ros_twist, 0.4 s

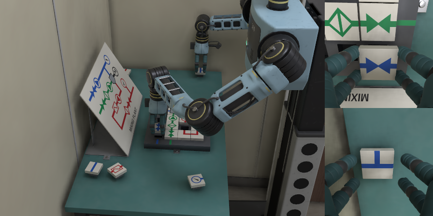R 242 -521 836, -1 -2 -100, 8 100 -2, 54, tips 18 -35 131, 19 35 131, -19 35 131, -19 -35 131. L 431 -14 847, 0 0 -100, 6 100 0, 43, tips 19 29 131, 19 -30 131, -19 -30 131, -19 29 130. Base. Camera 384 1282 1808, 2 -83 -56, -100 -2 -1

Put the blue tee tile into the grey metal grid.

right_twist: {linear: {x: 0.000, y: -0.006, z: -0.041}, angular: {x: -0.03, y: 0.01, z: 0.01}}
right_gripper: {position: 0.055}
right_thumb: {thumb_x: 0.000, thumb_y: 0.000, thumb_z: 0.000}
right_index: {index_x: 0.000, index_y: 0.000, index_z: 0.000}
right_middle: {middle_x: 0.000, middle_y: 0.000, middle_z: 0.000}
right_ring: {ring_x: 0.000, ring_y: 0.000, ring_z: 0.000}
left_twist: {linear: {x: 0.000, y: -0.001, z: -0.051}, angular: {x: 0.00, y: 0.00, z: 0.00}}
left_gripper: {position: 0.028}
left_thumb: {thumb_x: 0.000, thumb_y: 0.000, thumb_z: 0.000}
left_index: {index_x: 0.000, index_y: 0.000, index_z: 0.000}
left_middle: {middle_x: 0.000, middle_y: 0.000, middle_z: 0.000}
left_ring: {ring_x: 0.000, ring_y: 0.000, ring_z: 0.000}
cmd_vel: {linear: {x: 0.000, y: 0.000}, angular: {z: 0.000}}
